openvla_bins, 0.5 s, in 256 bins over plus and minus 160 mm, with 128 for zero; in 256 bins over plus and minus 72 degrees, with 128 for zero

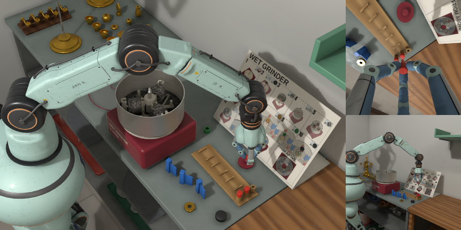R 238 131 1516, 7 72 69, 85 33 -42, 11, tips 0 -14 146, 11 7 147, -11 7 146. Base. Camera 1365, 0 -69 -73

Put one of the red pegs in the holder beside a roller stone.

63 69 123 128 136 137 0 128 128 128 128 128 128 128 128 128 128 128 128
